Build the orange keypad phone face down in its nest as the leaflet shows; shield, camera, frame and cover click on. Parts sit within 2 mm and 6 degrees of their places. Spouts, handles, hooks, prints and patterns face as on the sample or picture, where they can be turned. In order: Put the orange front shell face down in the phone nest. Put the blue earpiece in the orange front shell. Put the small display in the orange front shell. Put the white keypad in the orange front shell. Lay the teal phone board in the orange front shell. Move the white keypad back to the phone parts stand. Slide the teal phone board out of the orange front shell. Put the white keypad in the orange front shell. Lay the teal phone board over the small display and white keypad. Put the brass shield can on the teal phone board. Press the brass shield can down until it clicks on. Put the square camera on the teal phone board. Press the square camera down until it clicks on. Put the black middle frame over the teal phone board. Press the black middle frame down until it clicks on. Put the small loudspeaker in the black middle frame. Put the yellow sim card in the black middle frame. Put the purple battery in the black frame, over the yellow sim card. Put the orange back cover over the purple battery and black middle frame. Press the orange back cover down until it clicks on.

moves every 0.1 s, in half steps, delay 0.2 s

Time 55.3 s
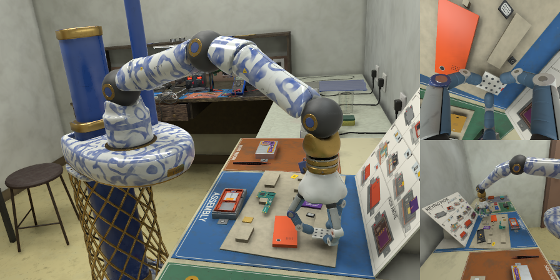C519 R544612416500600501598500480037t500476632i524513633m476512632e497513472

R417496570501418503500m504501498
R417500570501418503500t500499500
R417500570501418503500i497499498m503499498
R417504570501418503500t500501500i496499498m504498498
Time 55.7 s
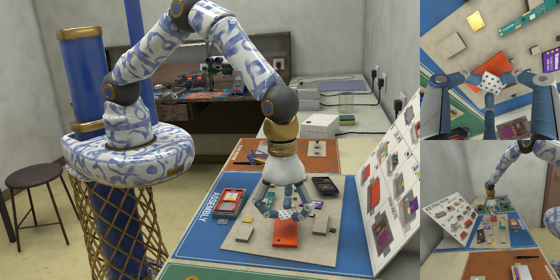C519 R529611429500600500595500532037t500476631i524513632m476513632e487493478

R420508569501418503500t500499501i498500500m502500500
R424510564502424501500i498501501m502501501
R432510557502432501500t500498501
R450508541501450503500i497500500m503500500
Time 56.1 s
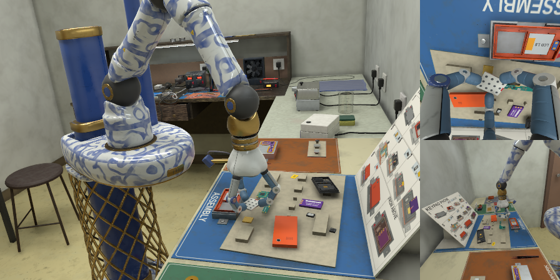C519 R511612444500600500558500581037t500475632i524513632m476513632e475482479

R470504526501470503500
R486502511502486501500
Ri496500499
Rm504499499
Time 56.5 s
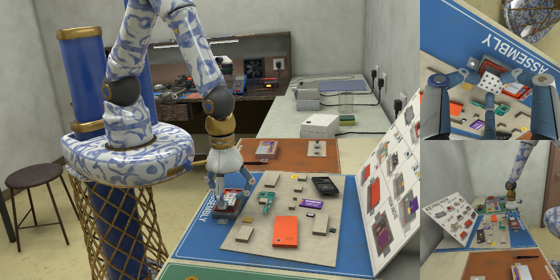C519 R502613452500600501529500596038t500474633i524514634m476514633e471480479

Ri496499498
Rm504499498
hold
Ri495499498m505499498
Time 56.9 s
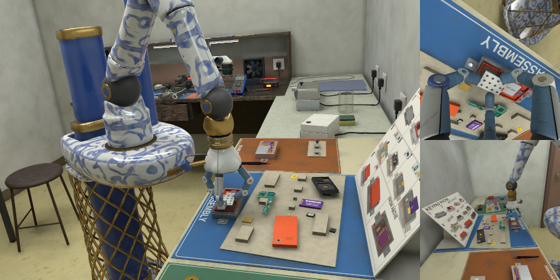C519 R502613452500600501528499596038t500473633i524513634m476513634e471480479

R501500498497502501500m505499498
R499500497495502502500
R499500497493502501500i495499497m505499497
R497502497i494499497m506499497
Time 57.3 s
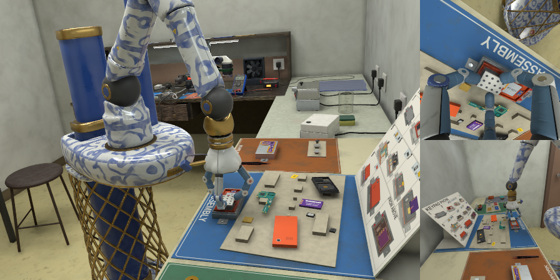C519 R502613452499600500529500596038t500473633i524513633m476513633e471480480

R498504499497502501500
R498506499497502501500
R500508500497500501500
R500506500m507500497
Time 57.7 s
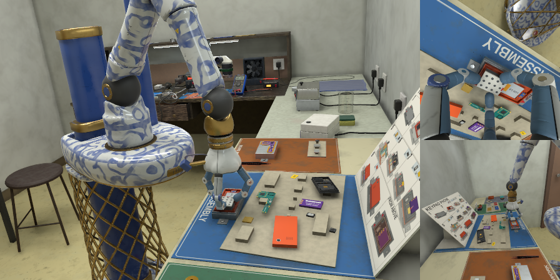C519 R501614452498600497530504595038t500473633i524513633m476513633e473480481

R500504500i493499497
R500502500
hold
Ri492500496m508499496
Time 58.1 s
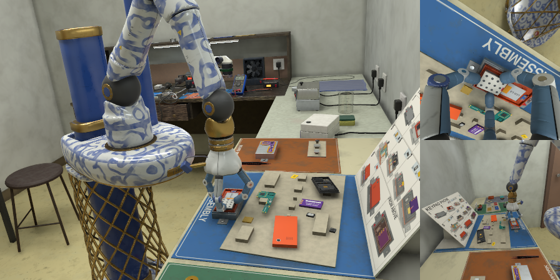C519 R501615452498600496530505595038t500473633i524513633m476513633e474481481

hold
hold
hold
R500500500503504499500i491499496
